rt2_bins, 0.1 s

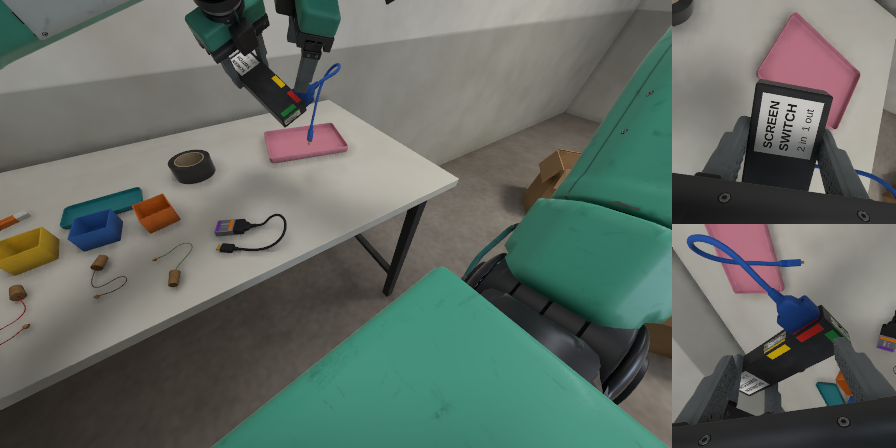R 527 -270 327, 60 -3 -80, -74 35 -57, 84. L 647 -227 295, 50 -31 -81, 3 -93 37, 55. Camera 118 -49 421, 55 -40 -73, -59 -81 0

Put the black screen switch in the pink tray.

0 129 130 128 135 120 117 61 128 128 128 128 128 128 149
